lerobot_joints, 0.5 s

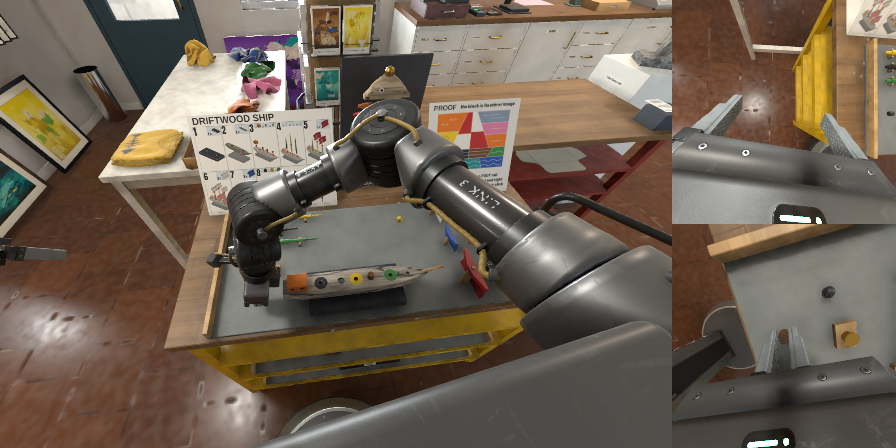R joints 88 -7 -111 93 -58 -6 -74, 434 89 856, 3 20 -98, 99 -13 0, 14. L joints 115 71 -123 98 -50 3 -81, 569 498 1004, 47 -17 -87, -34 -94 0, 110. Torso joints 755. Base. Camera 125 -19 1446, 62 -16 -76, -26 -97 0
{"right_j1.pos": 88.3, "right_j2.pos": -6.8, "right_j3.pos": -110.7, "right_j4.pos": 92.8, "right_j5.pos": -58.4, "right_j6.pos": -6.2, "right_j7.pos": -74.0, "right_grip.pos": 13, "left_j1.pos": 115.1, "left_j2.pos": 71.1, "left_j3.pos": -122.7, "left_j4.pos": 98.3, "left_j5.pos": -50.2, "left_j6.pos": 2.9, "left_j7.pos": -81.5, "left_grip.pos": 100, "t1.pos": 754.7, "forward.pos": 0.0, "left.pos": 0.0, "turn_left.pos": 0.0}

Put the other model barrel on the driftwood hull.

{"right_j1.pos": 98.6, "right_j2.pos": 5.5, "right_j3.pos": -105.9, "right_j4.pos": 110.2, "right_j5.pos": -61.5, "right_j6.pos": -0.6, "right_j7.pos": -73.5, "right_grip.pos": 0, "left_j1.pos": 114.9, "left_j2.pos": 71.0, "left_j3.pos": -122.7, "left_j4.pos": 98.4, "left_j5.pos": -50.0, "left_j6.pos": 2.7, "left_j7.pos": -81.4, "left_grip.pos": 100, "t1.pos": 756.4, "forward.pos": 0.0, "left.pos": 0.0, "turn_left.pos": 0.0}
